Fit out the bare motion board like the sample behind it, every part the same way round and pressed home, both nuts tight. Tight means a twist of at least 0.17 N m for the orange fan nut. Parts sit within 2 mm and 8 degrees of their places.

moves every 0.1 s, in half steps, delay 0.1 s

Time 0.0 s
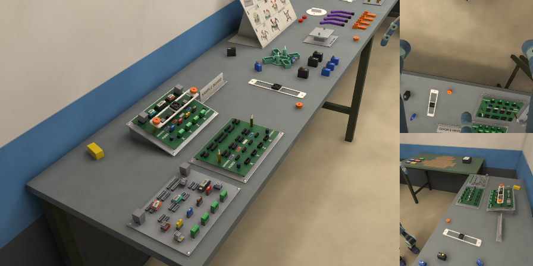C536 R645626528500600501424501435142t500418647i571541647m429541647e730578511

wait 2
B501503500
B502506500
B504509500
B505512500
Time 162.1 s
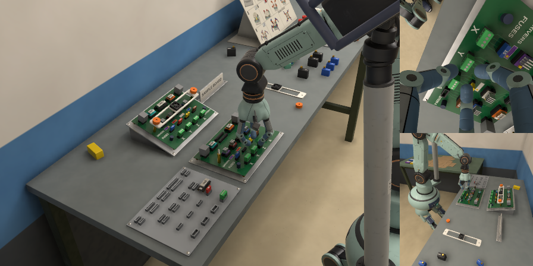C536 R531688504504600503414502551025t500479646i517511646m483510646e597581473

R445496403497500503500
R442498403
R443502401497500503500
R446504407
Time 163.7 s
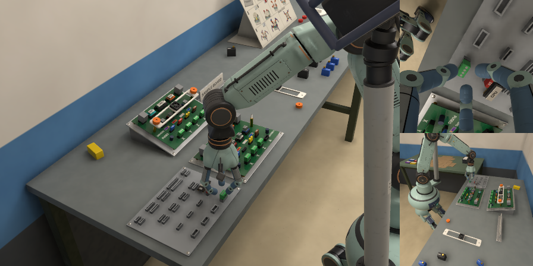C536 R506694461500600499414500551026t500479646i518511646m482510646e580586468

R501520502
R500508500
R500502500
hold
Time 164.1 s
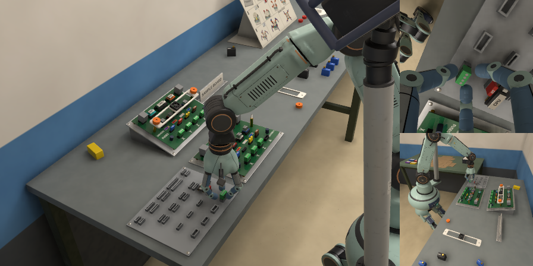C536 R506698461500600499414500551026t500479646i518511646m482510646e578587468

hold
Rt500504500i496498500m504498500
hold
Rt500504500i496498500m504498500
Rt500504500i496498500m504498500
Rt500504500i496498500m504498500
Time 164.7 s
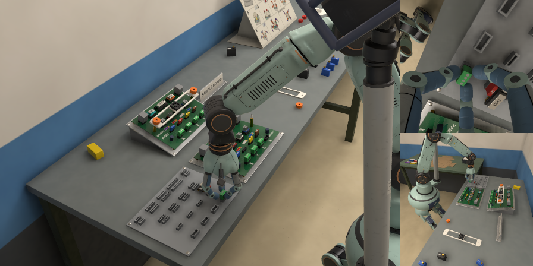C536 R506698461500600499414500551018t500483646i515509647m485508647e578587468

Rt500499500i498499500m500500499
Rt500513493i483490489m517490489
Rt500526483i469481474m532481474
Rt500535474i462477460m538477461
Rt500531478i474480475m525480476
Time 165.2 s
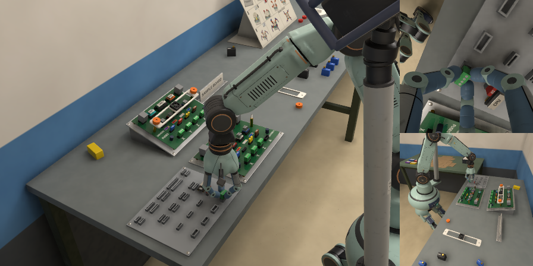C536 R506698461500600499414500551006t500484646i506507643m494507643e578587468

R500498500t500530479i472480472m527480472
R500492500t500530479m528480471
R500486500t500531479i471479471m528479471
R500480500t500532478i471479470m529479470
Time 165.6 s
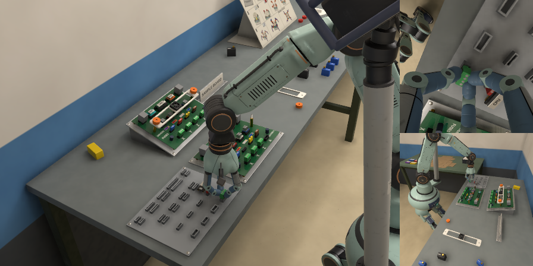C536 R506697461500600499414500551005t500485645i505507643m495507642e579587468

R500482500i470479469m529478469
Rt500533477i470478468m530478468
R500498500t500533476i469478466m530478467
Rm531478466
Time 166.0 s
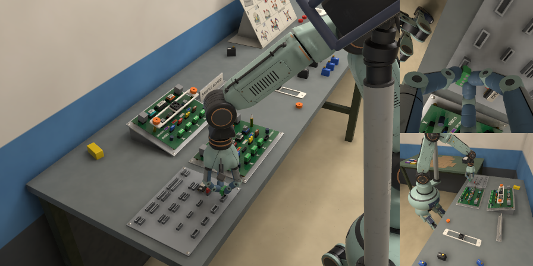C536 R506694461499600499414500551005t500486645i505507643m495507642e580586468

hold
R502492506
R508476516
R520466533
